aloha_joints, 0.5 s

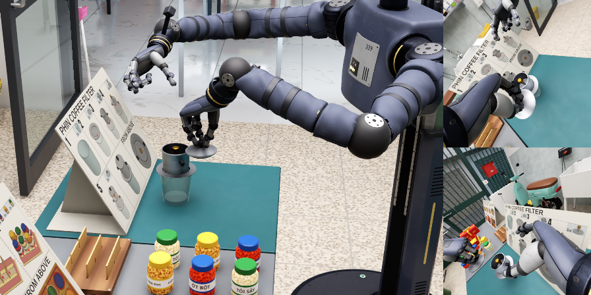R joints 73 46 -67 82 -68 38 -146, 657 -111 263, -10 87 -48, 99 11 0, 85, tips 15 -3 124, 24 96 125, 6 96 126, -10 40 66, -21 39 59. L joints 76 39 -64 90 85 -71 -10, 596 121 198, 0 0 -100, -55 83 0, 6, tips 15 -36 124, 24 -55 124, 6 -60 126, -10 -43 56, -22 -42 51. Torso joints 665. Base. Camera 1066 1636 929, -29 -86 -43, -95 31 2
[1.320, 0.677, -1.110, 1.562, 1.479, -1.233, -0.180, 0.07, 0.015, -0.036, 0.124, 0.024, -0.055, 0.124, 0.006, -0.060, 0.126, -0.010, -0.043, 0.056, -0.022, -0.042, 0.051, 1.272, 0.802, -1.168, 1.437, -1.191, 0.670, -2.548, 0.88, 0.015, -0.003, 0.124, 0.024, 0.096, 0.125, 0.006, 0.096, 0.126, -0.010, 0.040, 0.066, -0.021, 0.039, 0.059, 0.665, 0.000, 0.000, 0.000]

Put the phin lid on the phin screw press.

[1.331, 0.613, -1.121, 1.510, 1.455, -1.225, -0.171, 0.00, 0.015, -0.048, 0.120, 0.022, -0.052, 0.123, 0.006, -0.051, 0.122, -0.010, -0.043, 0.056, -0.021, -0.041, 0.052, 1.269, 0.802, -1.166, 1.433, -1.188, 0.672, -2.553, 0.89, 0.015, -0.003, 0.124, 0.024, 0.096, 0.125, 0.006, 0.097, 0.126, -0.010, 0.040, 0.065, -0.021, 0.039, 0.059, 0.665, 0.000, 0.000, 0.000]
